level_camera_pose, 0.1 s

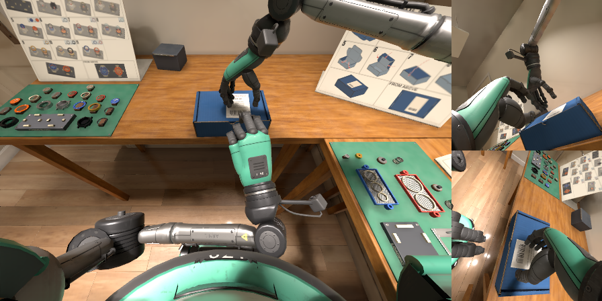R 46 279 355, 22 97 -6, -92 23 30, 60, tips 15 9 124, 21 85 125, 4 84 125, -13 85 122, -27 87 110. L 49 266 243, -18 35 92, 9 94 -33, 26, tips 15 -26 124, 24 -67 125, 6 -67 125, -10 -40 66, -21 -39 59. Base. Head 0 48. Camera 1272, 0 83 56, 100 0 0
R512570339522597494408523530060t500500500i500500500m500500500r500500500l500500500 L512567311482535592509594467026t500500500i500500500m500500500r500500500l500500500 B500500500 E500500

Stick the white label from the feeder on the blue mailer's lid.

R511574335522597493408523530060m500501500
